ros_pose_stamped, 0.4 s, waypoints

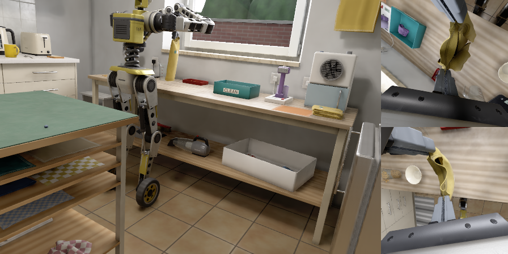R 389 -15 1157, 11 23 -97, 27 -94 -20, 3. L 497 26 1157, 14 -35 -93, -26 89 -38, 3. Base. Camera -1413 -1326 1121, 82 50 -28, 54 -84 8
right_pose: {position: {x: 0.3892, y: -0.0148, z: 1.1570}, orientation: {x: -0.983, y: -0.129, z: -0.068, w: 0.108}}
right_gripper: {position: 0.0031}
left_pose: {position: {x: 0.4973, y: 0.0255, z: 1.1574}, orientation: {x: -0.142, y: 0.971, z: -0.187, w: 0.047}}
left_gripper: {position: 0.0033}
base: {forward: 0.0000, left: 0.0000, turn_left: 0.000}

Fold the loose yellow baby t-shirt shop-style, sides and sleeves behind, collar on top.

right_pose: {position: {x: 0.3935, y: -0.0253, z: 1.1681}, orientation: {x: -0.966, y: -0.242, z: -0.080, w: 0.030}}
right_gripper: {position: 0.0007}
left_pose: {position: {x: 0.4891, y: 0.0369, z: 1.1673}, orientation: {x: -0.253, y: 0.946, z: -0.192, w: 0.059}}
left_gripper: {position: 0.0000}
base: {forward: -0.0006, left: 0.0000, turn_left: 0.000}
